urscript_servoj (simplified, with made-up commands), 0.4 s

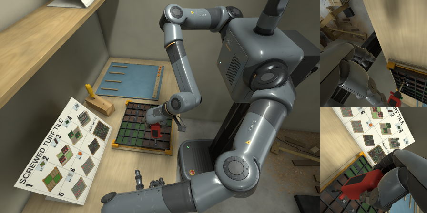R joints 105 10 -102 101 68 -84 113, 451 150 1091, -3 -25 -97, 100 -2 -2, 34, tips 24 20 123, 26 72 125, 6 70 124, -14 43 57. L joints 52 66 -68 55 135 -106 115, 486 367 1037, -3 -97 -24, 76 -18 63, 94, tips 17 8 123, 29 -101 125, 6 -103 125, -13 -40 67. Torso joints 826. Base. Camera 448 561 1726, -3 -63 -77, -100 5 0
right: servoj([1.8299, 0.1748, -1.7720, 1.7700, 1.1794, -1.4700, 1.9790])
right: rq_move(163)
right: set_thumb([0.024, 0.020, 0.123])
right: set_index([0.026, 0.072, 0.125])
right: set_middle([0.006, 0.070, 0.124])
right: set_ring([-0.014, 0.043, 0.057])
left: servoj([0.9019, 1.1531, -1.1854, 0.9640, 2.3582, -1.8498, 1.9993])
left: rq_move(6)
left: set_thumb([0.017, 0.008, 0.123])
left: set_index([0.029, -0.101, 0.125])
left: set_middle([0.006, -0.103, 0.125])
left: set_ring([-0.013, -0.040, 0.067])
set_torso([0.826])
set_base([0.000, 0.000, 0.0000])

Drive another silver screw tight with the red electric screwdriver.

right: servoj([1.8557, 0.2250, -1.7831, 1.8372, 1.1292, -1.4135, 1.9138])
right: rq_move(203)
right: set_thumb([0.027, 0.069, 0.100])
right: set_index([0.024, 0.045, 0.115])
right: set_middle([0.006, 0.047, 0.113])
right: set_ring([-0.013, 0.043, 0.056])
left: servoj([0.9002, 1.1529, -1.1859, 0.9657, 2.3575, -1.8467, 1.9987])
left: rq_move(5)
left: set_ring([-0.013, -0.041, 0.067])
set_torso([0.828])
set_base([0.000, 0.000, 0.0005])
